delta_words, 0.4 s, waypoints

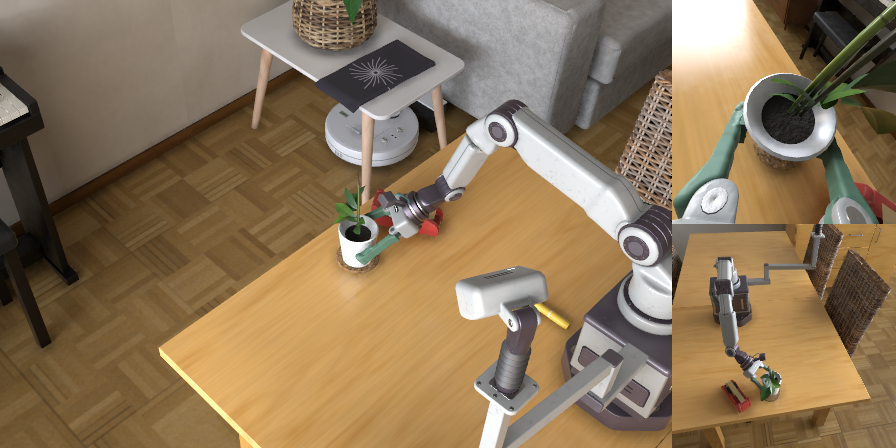R 57 1314 1214, -80 59 -13, -15 1 99, 77. Camera 1375, 0 72 69, 100 -1 0

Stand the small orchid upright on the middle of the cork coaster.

R down 9 tipaway 0 close 13
